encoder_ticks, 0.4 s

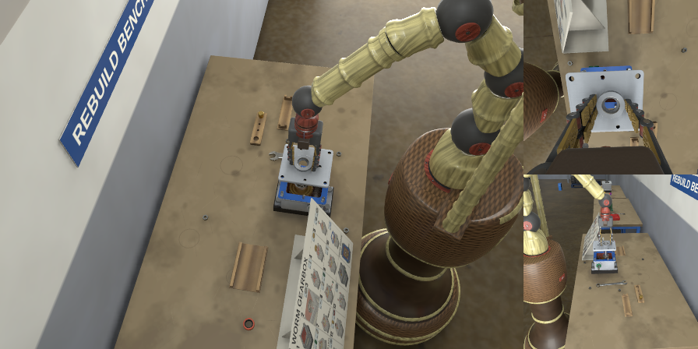R joints -30 -2 35 104 0 42 -82, 437 231 237, 1 0 -100, 92 38 0, 56. Torso joints 328. Base. Camera 61 962 1465, 32 -43 -85, -84 -54 -4
1711,2030,2448,3236,2043,2521,1111,56,328,0,0,2048

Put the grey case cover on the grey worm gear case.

1697,2047,2461,3233,2045,2499,1123,47,328,0,0,2048
